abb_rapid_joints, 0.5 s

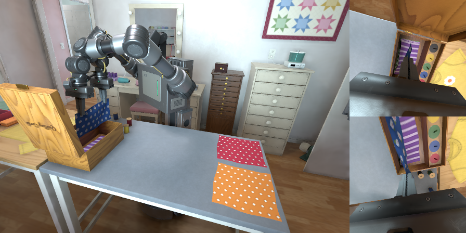R joints 131 -4 -104 92 -71 38 152, 457 36 260, 3 2 -100, 59 -81 0, 2. L joints 132 5 -126 81 -70 36 15, 595 138 259, 14 10 -98, 58 -81 0, 2. Torso joints 658. Base. Camera 735 958 590, -59 -69 -42, -77 64 3
T_ROB_R: MoveAbsJ [130.8,-4.1,-103.5,91.5,-70.7,38.4,152.0], vmax, fine, tool0;
T_ROB_R: g_MoveTo 1.9;
T_ROB_L: MoveAbsJ [131.8,5.2,-126.0,81.1,-70.0,36.1,15.3], vmax, fine, tool0;
T_ROB_L: g_MoveTo 1.9;
Set_torso [657.8];
Set_base [0.0,0.0,0.0];

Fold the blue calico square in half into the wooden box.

T_ROB_R: g_MoveTo 0.0;
T_ROB_L: g_MoveTo 0.3;
